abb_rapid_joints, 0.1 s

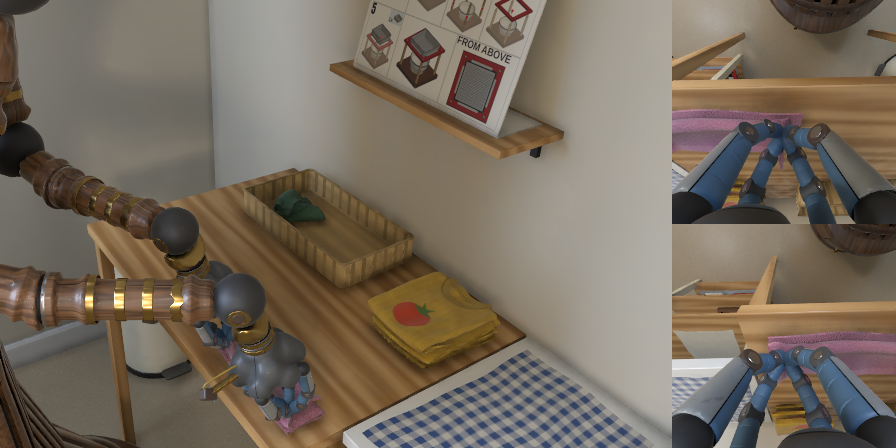R joints 13 -25 11 112 15 -72 -75, 397 -372 45, 32 4 -95, 61 76 24, 3, tips 0 -8 179, 9 1 176, 1 14 178, -13 0 179. L joints -49 -1 -14 92 -18 -85 23, 375 -147 45, 31 4 -95, -73 64 -22, 2, tips 0 10 179, 14 -1 179, -1 -12 179, -7 -1 179. Torso joints 594. Base. Camera -43 -1222 998, 45 73 -52, 87 -50 5
T_ROB_R: MoveAbsJ [13.4,-24.7,11.3,112.4,14.8,-72.2,-75.4], vmax, fine, tool0;
T_ROB_R: g_MoveTo 3.1;
T_ROB_R: Set_thumb [0.0,-8.3,178.9];
T_ROB_R: Set_index [9.1,1.2,175.8];
T_ROB_R: Set_middle [0.6,14.4,177.9];
T_ROB_R: Set_ring [-12.7,0.0,179.0];
T_ROB_L: MoveAbsJ [-48.6,-1.0,-13.8,92.5,-17.5,-84.9,23.0], vmax, fine, tool0;
T_ROB_L: g_MoveTo 2.2;
T_ROB_L: Set_thumb [0.0,10.0,178.9];
T_ROB_L: Set_index [13.8,-0.6,179.3];
T_ROB_L: Set_middle [-0.9,-11.8,178.9];
T_ROB_L: Set_ring [-7.2,-0.6,179.1];
Set_torso [594.0];
Set_base [0.0,0.0,0.0];

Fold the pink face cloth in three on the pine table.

T_ROB_R: MoveAbsJ [11.4,-26.1,12.9,111.1,16.2,-68.7,-75.7], vmax, fine, tool0;
T_ROB_R: g_MoveTo 0.0;
T_ROB_R: Set_thumb [0.0,23.3,154.9];
T_ROB_R: Set_index [-27.0,0.4,144.8];
T_ROB_R: Set_middle [0.4,-26.7,143.8];
T_ROB_R: Set_ring [30.9,0.0,142.0];
T_ROB_L: MoveAbsJ [-49.3,-1.8,-14.5,91.4,-19.1,-82.6,24.8], vmax, fine, tool0;
T_ROB_L: g_MoveTo 0.0;
T_ROB_L: Set_thumb [0.0,-21.8,155.0];
T_ROB_L: Set_index [-30.5,0.3,142.1];
T_ROB_L: Set_middle [-0.3,31.6,141.5];
T_ROB_L: Set_ring [35.0,-0.2,140.4];
Set_base [0.0,-0.2,0.0];
